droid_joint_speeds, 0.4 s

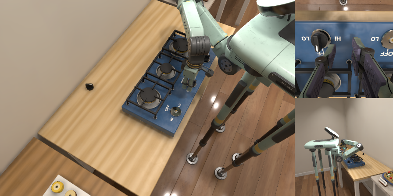R joints 3 112 -53 136 -47 96 -57, 283 245 141, -2 -1 -100, -34 94 0, 30. Torso joints 605. Base. Camera -17 754 983, 38 -33 -87, -66 -75 0

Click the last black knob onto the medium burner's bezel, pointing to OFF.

[0.00, 0.00, -0.01, 0.00, 0.00, 0.00, 0.00, 0.75, 0.000, -0.066, 0.174, 0.000]
